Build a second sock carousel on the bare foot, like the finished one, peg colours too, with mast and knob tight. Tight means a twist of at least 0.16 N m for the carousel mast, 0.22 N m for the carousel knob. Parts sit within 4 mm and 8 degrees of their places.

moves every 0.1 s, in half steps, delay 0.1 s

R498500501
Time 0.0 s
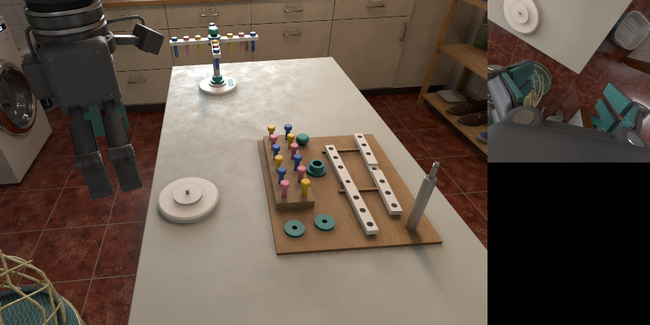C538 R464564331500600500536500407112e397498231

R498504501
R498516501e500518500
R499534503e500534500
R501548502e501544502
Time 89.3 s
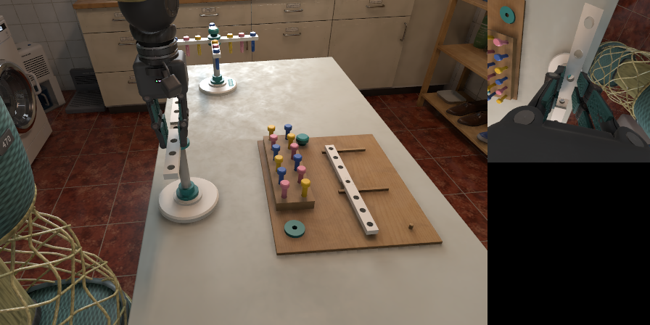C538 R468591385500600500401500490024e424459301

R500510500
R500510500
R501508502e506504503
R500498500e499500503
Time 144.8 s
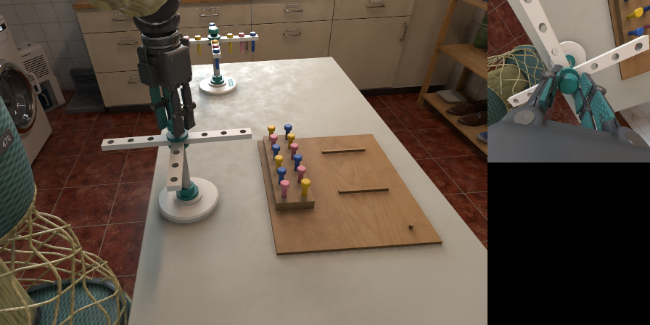C538 R467591396500600501574500433034e455495283

R497500499498608501500
R497500499500608500500e464446530
R497500499500608500500
R497500499501608502500e459444538
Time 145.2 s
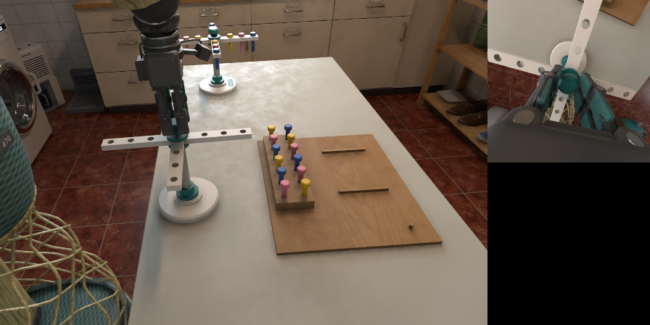C538 R467591396500600500490500400034e445480290

R497500499500608500500e459444540
R497500499500610500500
R498500501500602500500e452444549
R497500502500590500500
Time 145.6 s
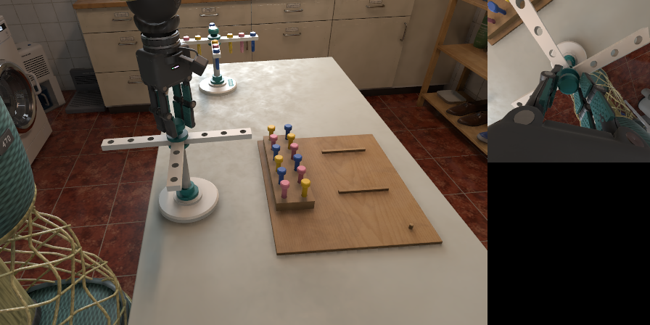C538 R467591396500600500421500438034e436468300

R498500501500564500511e467466535
R498498501500532500500
hold
hold
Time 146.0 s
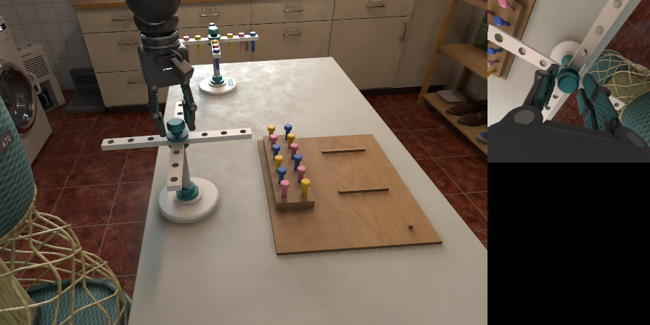C538 R467591396500600500407500464045e432463305

R500500500500484500500
R498500501500454500500e524524474
R500500500500426500500e539540459
R502502499500406500500e546552452
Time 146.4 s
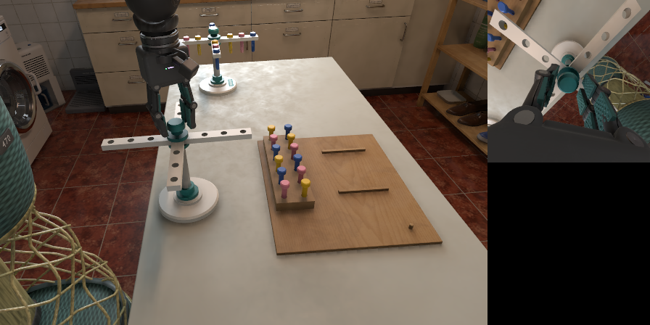C538 R467591396500600500423500437045e436468300

R500502500500396500500e550560450
R498500501500392500500e547562454
R501500502500392500500e544560460
R501502502500392500500e542558464
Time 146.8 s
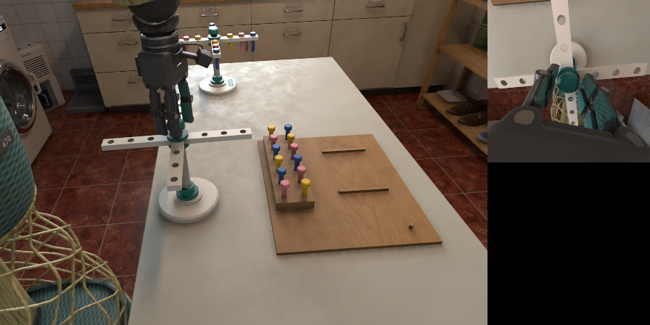C538 R467591396500600500482500402045e444477292

R498502501500390500500e537556469
R498500501500392500500e533554474
R498500501500392500500e533554476
R500500500500392500500e530552480
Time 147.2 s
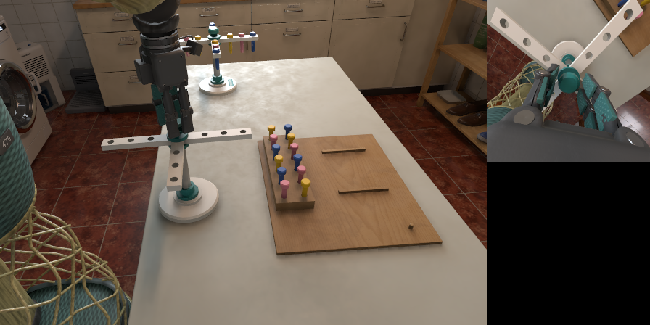C538 R467591396500600500568500427045e454493283

R500502500498392501500e528550484
R500500500499392498500e526550485
R500500500500392500500
R500500500500394500500e520542491
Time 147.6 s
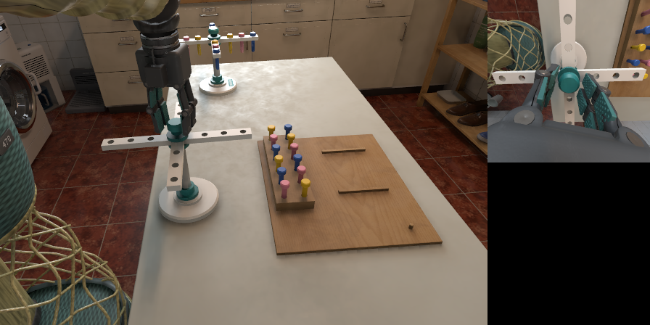C538 R467591396500600500599500490045e458501280

R498502501500394500500e520544491
R498502501500396500500e520544491
R500500500500398500500e518540494
R501500502499398498500e517538497
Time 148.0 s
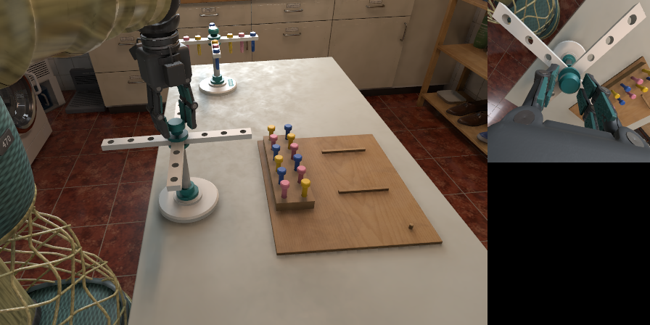C538 R467591396500600500570500571045e463512277

R501500502499398498500
R498500501498398501500e516536495
R498500501498398501500
R500502500500396500500e513538495
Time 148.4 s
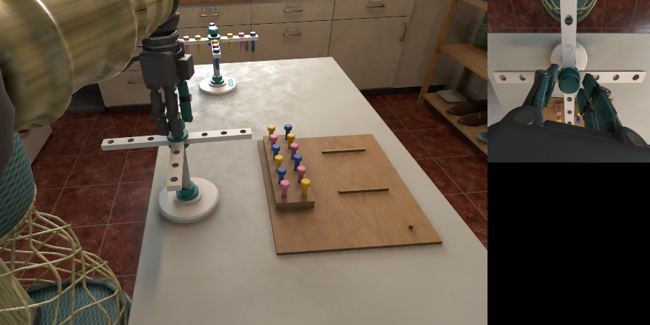C538 R467591396500600500500500600045e467520277

R500500500500396500500
R500500500500398500500e511534496
R498500501500398500500e513536499
R498500501500406500500
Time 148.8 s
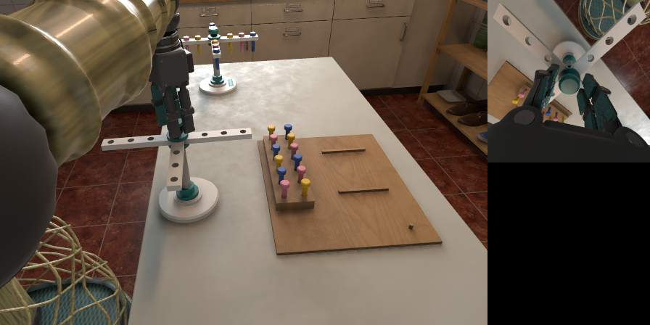C538 R467591396500600500436500577045e469526276

R500500500498418501460e509526499
R498500501500448500460
R499502503500480500460
R501500502500496500490
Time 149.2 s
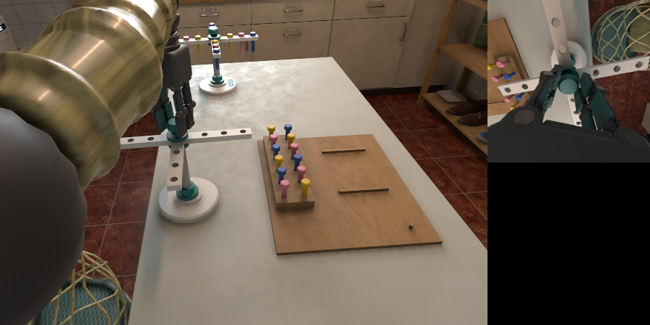C538 R467591396500600500407500536034e470531276

R500500500500500500490
R500500500500502500490
hold
hold
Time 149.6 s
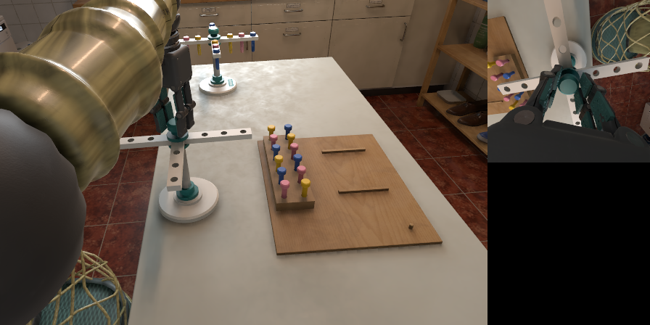C538 R467591396500600500407500536034e470531276

hold
R499500503500532500500
R499500503500566500500e495480503
R501500502500586500500
R500500500500598500500e490472499
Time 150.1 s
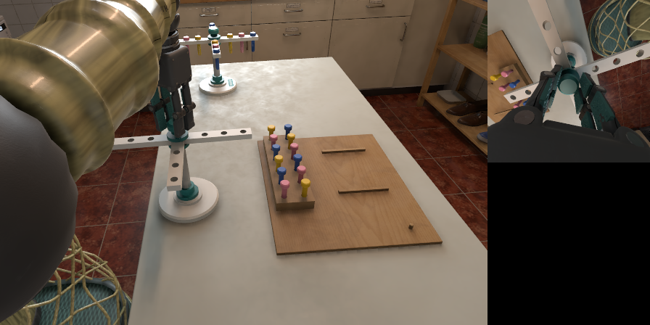C538 R467591396500600500424500564034e469527276

R500500500500602500500
R501500502500604500500e489466504
R500500500500604500500e489470504
R502500499500602500500
